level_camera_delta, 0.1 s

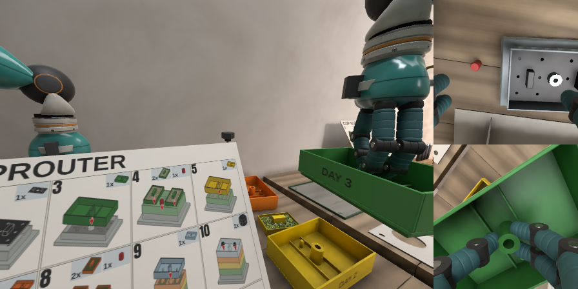R 235 76 212, 0 100 -1, -39 -1 -92, 9, tips 0 -13 145, 12 12 146, -12 13 146. L -322 180 294, -1 100 1, 89 0 45, 113, tips 0 66 146, 12 -64 147, -12 -64 147. Base. Camera 313, 0 20 98, 100 0 0

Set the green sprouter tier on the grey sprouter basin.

R486480513500482500491t500523488i500482492m500480491 L500501500500500499501t500501500i500500500m500500500 B500500500
